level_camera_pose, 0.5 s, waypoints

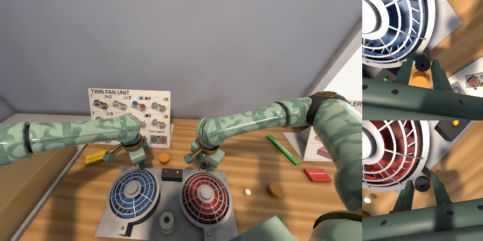R 92 492 267, 0 100 1, -76 0 65, 35. L -167 492 280, 0 100 0, -49 0 87, 35. Base. Camera 1384, 0 67 74, 100 0 0
R523623317500600501424500565035 L458623320500600500451500587035 B500500500

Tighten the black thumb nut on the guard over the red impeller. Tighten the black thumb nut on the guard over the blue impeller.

R523623317500600500408500461035 L458623320500600500400500498035
